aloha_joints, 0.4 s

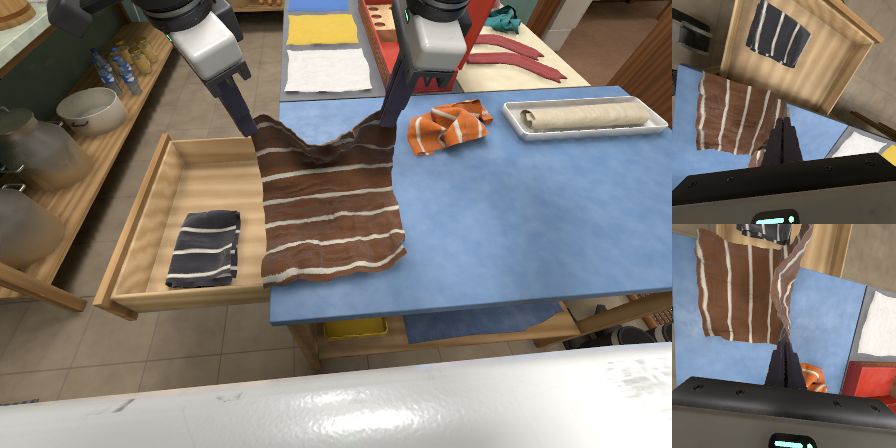R joints 106 35 -91 97 94 -85 -27, 522 -123 980, 24 9 -97, 97 -1 24, 2. L joints 100 31 -82 97 89 -91 -173, 516 100 982, 24 -9 -97, 83 53 16, 1. Torso joints 292. Base. Head -5 56. Camera 141 -6 1249, 56 -5 -83, -9 -100 0
[1.744, 0.548, -1.432, 1.686, 1.561, -1.594, -3.015, 0.01, 1.850, 0.610, -1.584, 1.691, 1.642, -1.492, -0.479, 0.01, 0.292, 0.000, 0.000, 0.000, -0.087, 0.977]

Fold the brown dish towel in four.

[1.732, 0.537, -1.441, 1.633, 1.534, -1.582, -2.977, 0.00, 1.834, 0.584, -1.593, 1.642, 1.617, -1.480, -0.505, 0.00, 0.292, 0.000, 0.000, 0.000, -0.088, 0.976]
